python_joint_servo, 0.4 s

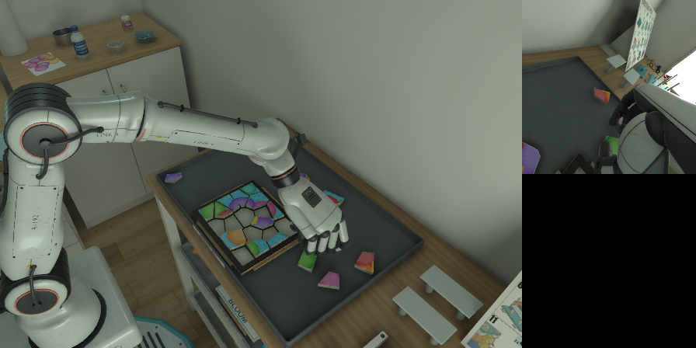R joints 10 17 103 -60 61 73, 619 -213 43, -1 0 -100, 26 -97 -1, 19, tips 24 38 154, 24 96 157, 9 61 105, -14 57 93, -30 55 84. Torso joints 357. Base. Camera 194 -623 807, 41 61 -68, 82 -58 -3
arm.servo_j([0.178, 0.291, 1.799, -1.042, 1.065, 1.274])
arm.gripper.move(0.019)
arm.move_thumb(0.024, 0.038, 0.154)
arm.move_index(0.024, 0.096, 0.157)
arm.move_middle(0.009, 0.061, 0.105)
arm.move_ring(-0.014, 0.057, 0.093)
arm.move_little(-0.030, 0.055, 0.084)
torso.move(0.357)
base.move(0.000, 0.000, 0.000)

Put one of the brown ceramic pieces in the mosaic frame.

arm.servo_j([0.336, 0.442, 1.594, -0.882, 0.827, 0.949])
arm.move_index(0.024, 0.095, 0.156)
arm.move_middle(0.009, 0.062, 0.105)
arm.move_ring(-0.014, 0.057, 0.094)
